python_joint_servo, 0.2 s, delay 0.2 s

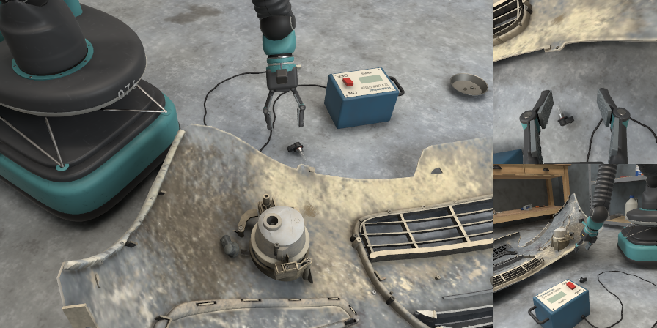R joints -41 54 109 -67 37 -21, 531 244 165, 37 -40 -84, -81 -58 -8, 62. Torso joints 46. Camera 872 -423 855, -38 55 -75, 83 55 -1
arm.servo_j([-0.721, 0.949, 1.897, -1.171, 0.638, -0.360])
arm.gripper.move(0.062)
torso.move(0.046)

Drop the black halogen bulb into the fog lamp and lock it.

arm.servo_j([-0.881, 1.111, 1.839, -1.439, 0.671, -0.180])
arm.gripper.move(0.065)
